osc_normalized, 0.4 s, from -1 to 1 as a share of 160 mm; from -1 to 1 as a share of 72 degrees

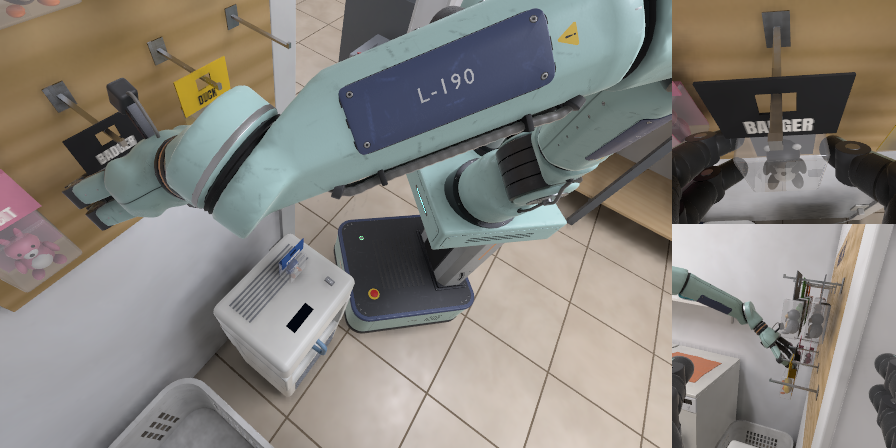R 378 -142 1424, 55 83 -7, 83 -55 8, 152, tips 0 -92 177, 15 90 178, -15 90 178. L 719 256 1205, 57 -55 -61, -70 -72 -1, 64, tips 0 43 176, 15 -44 178, -15 -44 178. Camera 540 574 1553, -17 -52 -84, -98 15 11

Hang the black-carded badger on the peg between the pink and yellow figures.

[0.000, 0.000, 0.000, 0.000, 0.000, 0.000, -1.00, 0.000, 0.000, 0.000, 0.000, 0.000, 0.000, 0.000, 0.000, 0.000, 0.000, 0.000, 0.000, 0.000, 0.000, 0.000, 0.06, 0.000, 0.095, 0.012, 0.000, -0.084, 0.007, 0.000, -0.084, 0.007]
